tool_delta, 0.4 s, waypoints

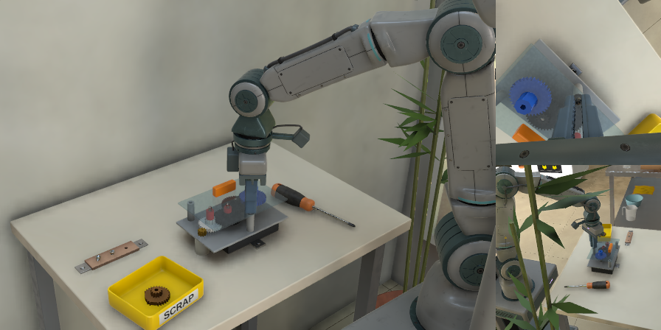R 21 669 1039, 0 100 -1, 3 -1 -100, 8. Camera 1617, 1 49 87, 100 -2 0

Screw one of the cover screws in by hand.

R500499501500500494515
